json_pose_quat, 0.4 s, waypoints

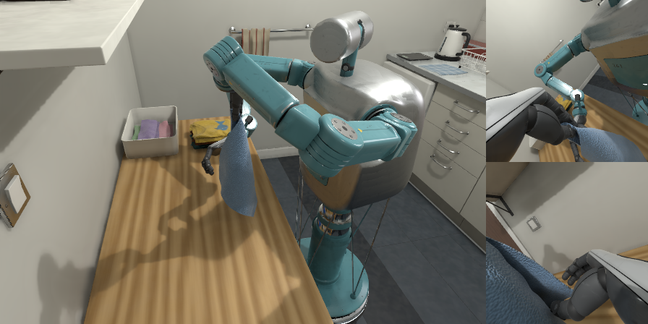R 489 34 217, 13 94 -31, 99 -14 0, 41, tips 15 19 124, 21 75 125, 4 75 125. L 441 67 413, -3 -8 -100, 30 95 -8, 0, tips 12 -41 124, 21 -48 125, 4 -48 126. Base. Camera 613 806 772, -21 -80 -56, -97 25 0
{"right": {"position": [0.489, 0.034, 0.217], "rotation": [0.386, -0.611, -0.529, -0.444], "gripper": 0.041, "thumb": [0.015, 0.019, 0.124], "index": [0.021, 0.075, 0.125], "middle": [0.004, 0.075, 0.125]}, "left": {"position": [0.441, 0.067, 0.413], "rotation": [0.008, -0.150, -0.988, 0.040], "gripper": 0.000, "thumb": [0.012, -0.041, 0.124], "index": [0.021, -0.048, 0.125], "middle": [0.004, -0.048, 0.126]}, "base": [0.000, 0.000, 0.000]}

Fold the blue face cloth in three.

{"right": {"rotation": [0.387, -0.610, -0.530, -0.444], "gripper": 0.042, "middle": [0.004, 0.074, 0.125]}, "left": {"thumb": [0.021, -0.080, 0.101], "index": [0.018, -0.022, 0.109], "middle": [0.006, -0.033, 0.117]}}
